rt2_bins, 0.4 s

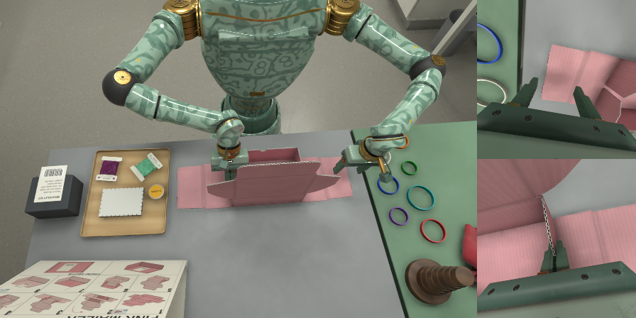R 533 -123 27, 50 0 -86, 2 -100 1, 3. L 519 249 61, -1 -14 -99, 1 -99 14, 70. Base. Camera 883 -135 911, -44 4 -89, 7 100 2

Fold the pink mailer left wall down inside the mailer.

0 128 127 128 141 129 128 255 131 127 101 116 129 130 93 128 128 128
